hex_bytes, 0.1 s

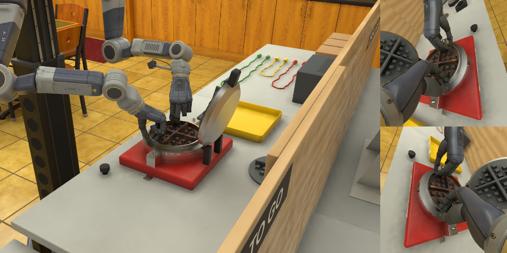R -108 594 1032, 0 100 0, 86 0 51, 6, tips 15 36 125, 23 58 125, 7 56 125, -10 40 66, -21 39 59. L -36 592 1165, 0 100 0, -1 0 100, 4, tips 15 -38 125, 24 -57 126, 6 -57 125, -10 -40 66, -22 -39 60. Base. Camera 1484, 1 47 88, 100 -3 0

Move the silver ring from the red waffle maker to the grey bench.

800800800800800800FF08008148018007E88008007EA800800800800800800800800800800800800800FFF8017F0800800800800800816800800800800800800800800800800
